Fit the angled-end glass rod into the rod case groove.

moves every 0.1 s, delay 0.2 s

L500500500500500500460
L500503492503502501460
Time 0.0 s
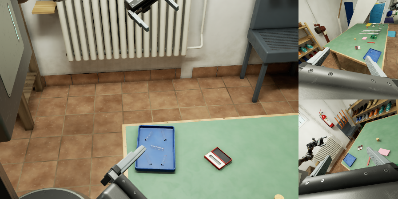C541 R507606324546529584572543445110e427623253 L510615479562529427422534448110e414618552

L500509479507506504460
L501514465510510506500
L502519454512511507500
L501522449513512507460
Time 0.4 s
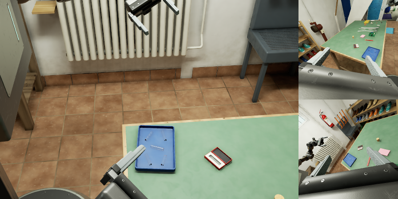C541 R507606325546530584572543445110e427623253 L510619472554537425417534457094e422618549

L500523448514512508460
L500523449514513508470e558488469
L500523449514513508500e556481468
L500525450514512508500e552473468
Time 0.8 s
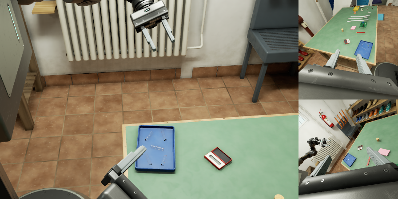C541 R507606324546530584572543445110e427623253 L511628450536556426407531478037e445616538

L500525451514512507500e549468466
L500526452514512507500e547467461
L499528453514512507500e545469454
L499529455514512507500e541475447
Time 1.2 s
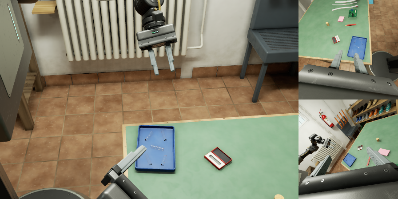C541 R507606324546530584572543445110e427623253 L511639430517573434403523501036e466605524

L499530455514512508500e537476441
L499532457513512508500e533479436
L498534458513512507500e528479432
L498536461512510506500e520487433
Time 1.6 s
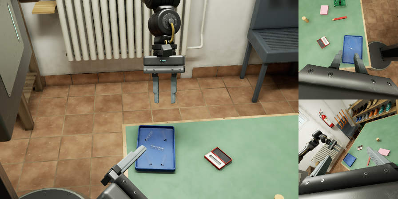C541 R507606324546530584572543445110e427623253 L511651411497585448403510521036e482595500

L499539463509507504500
L499539469505504502500
L498537475
L498530484
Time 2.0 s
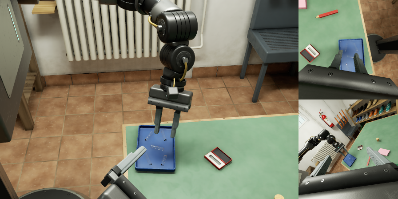C541 R507606324546529584572543445110e427623253 L510667396486591461405500533036e488594475

L498524490
L499515495
hold
L500501500
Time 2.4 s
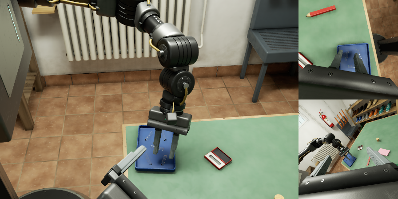C541 R507606324546529584572543445110e427623253 L509677391486591461406500533036e487600468

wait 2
L500500500500500500487
L500502501
L500505501500499500500
L501506501500498500500
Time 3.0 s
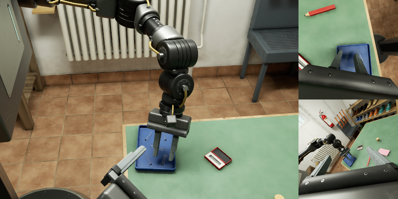C541 R507606324546529584572543445110e427623253 L510678391486591461405500533035e487600468

L501506501500498500500
L501505501
L500506501500498500500
L500505500
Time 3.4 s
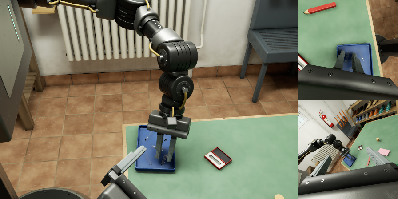C541 R507606324546529584572543445110e427623253 L510680391487591460405500531023e487602469

L500505500
L500503500
L499503500
L500502500
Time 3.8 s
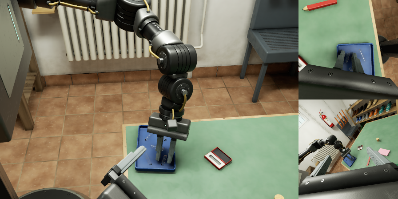C541 R507606324546529584572543445110e427623253 L510682391487591460404500529023e486603469

L500500500
hold
hold
hold
hold
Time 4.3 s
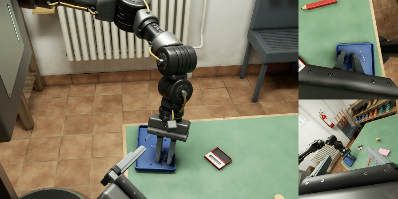C541 R507606324546529584572543445110e427623253 L510683391488591460404500529023e486604469

hold
hold
L500499500
L500498500
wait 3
L500500500500499500477
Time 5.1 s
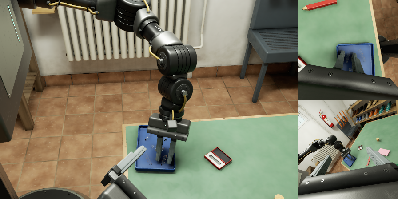C541 R507606324546529584572543445110e427623253 L510682391488591460404500529023e487603469

hold
hold
hold
hold
hold
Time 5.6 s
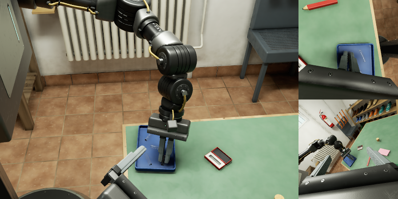C541 R507606324546529584572543445110e427623253 L510682391488591460404500528007e486603469

L500498501
L500494501
L503487500499497500500
L507480500499492500500
L514478500500486500500
L521482500500483500500
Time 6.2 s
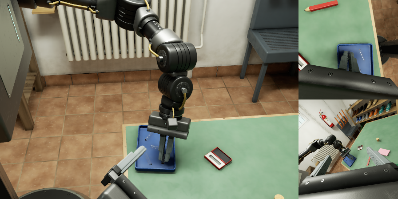C541 R507606324546529584572543445110e427623253 L511679391489591459403500525007e487601471

L527489500500482500500
L530494501500482500500
L531498500500482500500
L531501500500481500500
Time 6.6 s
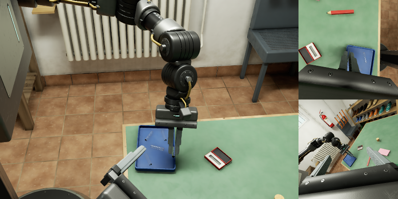C541 R507606324546529584572543445110e427623253 L520672391499591458400500502007e487599470

L531503500500481499500
L530504501500481499500
L530506501500482499500
L529508502500482500500
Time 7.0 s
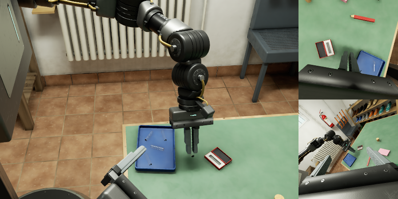C541 R507606324546529584572543445110e427623253 L533673391510591459403500476007e487599465

L527509501501482500500
L523510501501483499500
L517509501500485499500
L512508501500488499500
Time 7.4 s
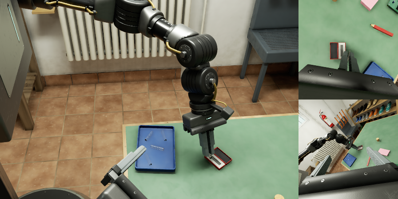C541 R507606324546530584572543445110e427623253 L544676392519591463412499452007e487601457

L507506501500492500500
L503503500500496500500
L500500500
hold
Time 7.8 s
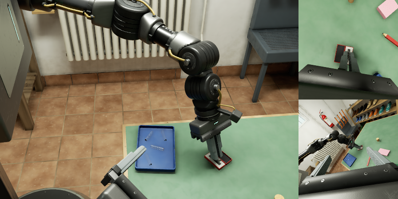C541 R507606324546529584572543445110e427623253 L549679392525591466420500439007e486603454

hold
hold
L500501499
L499503498
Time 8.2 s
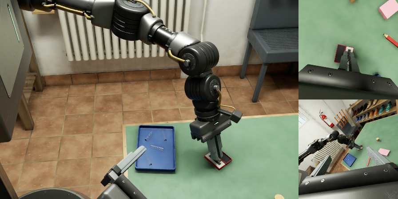C541 R507606324546529584572543445110e427623253 L548679392525591467421500439007e486603455

L499504498
L500504500
L500503501
L499503501
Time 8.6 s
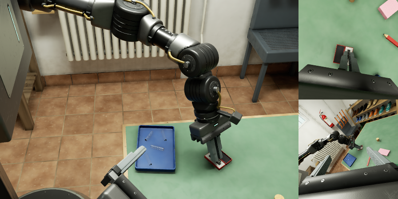C541 R507606324546529584572543445110e427623253 L548681391525591467421500439007e486603454

hold
L500502500
L500502500
L500500500
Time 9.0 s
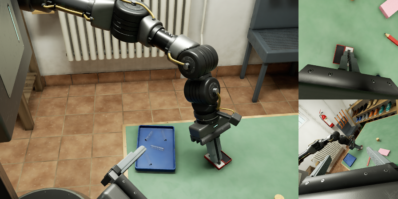C541 R507606324546529584572543445110e427623253 L548681392525591467421500439007e486604454

hold
hold
hold
hold
hold
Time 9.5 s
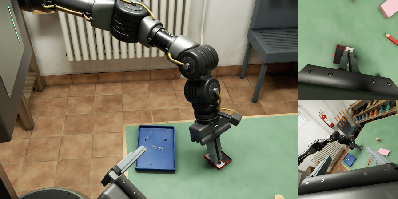C541 R507606324546529584572543445110e427623253 L548682392525591467421500439007e486604454

L500500500500500500510
L500499499500500500509
L499494500
L497487502
L492477509
L485469515
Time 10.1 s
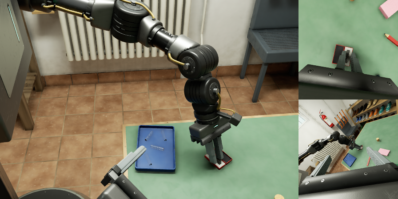C541 R507606324546529584572543445110e427623253 L548680391525591467421500439016e486603455

L478468521
L474472524
L474478524
L478485520
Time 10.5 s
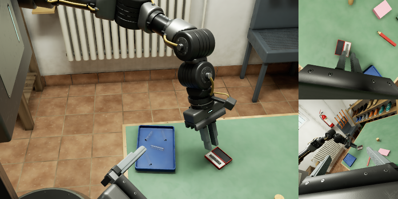C541 R507606324546529584572543445110e427623253 L541668398526591467421500439016e487599472

L486492513
hold
hold
hold
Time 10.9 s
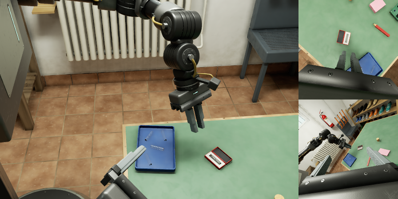C541 R507606324546529584572543445110e427623253 L534663405526591467421500439016e487598481

hold
hold
hold
hold
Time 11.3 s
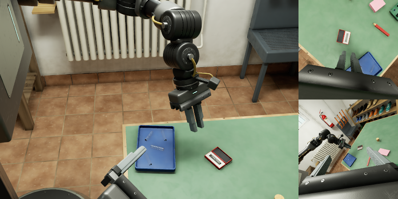C541 R507606324546529584572543445110e427623253 L534663405525591467421500439016e487598481

hold
hold
hold
hold
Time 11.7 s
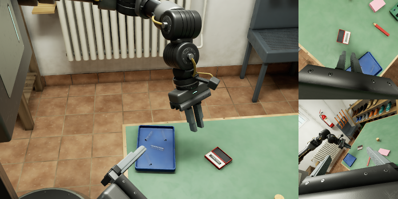C541 R507606324546529584572543445110e427623253 L534663405525591467421500439016e487598481

hold
hold
hold
hold
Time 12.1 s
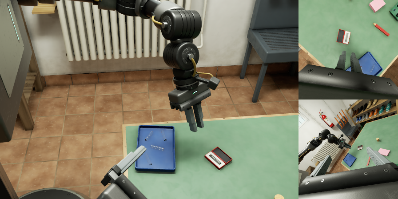C541 R507606324546529584572543445110e427623253 L534663405525591467421500439016e487598481

done
